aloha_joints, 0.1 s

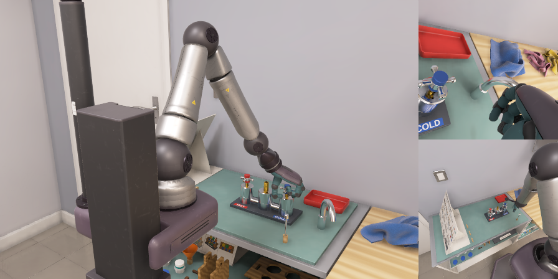R joints -13 38 -29 124 43 -9 -2, 469 -144 133, 0 0 -100, 66 -75 0, 16, tips 17 25 106, 17 68 108, 6 44 74, -10 40 66, -21 39 60. Torso joints 737. Base. Camera -608 -609 724, 77 56 -32, 58 -81 -1
[-0.233, 0.655, -0.514, 2.163, 0.752, -0.158, -0.037, 0.16, 0.017, 0.025, 0.106, 0.017, 0.068, 0.108, 0.006, 0.044, 0.074, -0.010, 0.040, 0.066, -0.021, 0.039, 0.060, 0.737, 0.000, 0.000, 0.000]

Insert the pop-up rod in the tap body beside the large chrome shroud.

[-0.209, 0.666, -0.527, 2.253, 0.823, -0.216, 0.014, 0.17, 0.017, 0.025, 0.106, 0.017, 0.069, 0.108, 0.007, 0.044, 0.074, -0.010, 0.040, 0.066, -0.021, 0.039, 0.060, 0.737, 0.000, 0.000, 0.000]
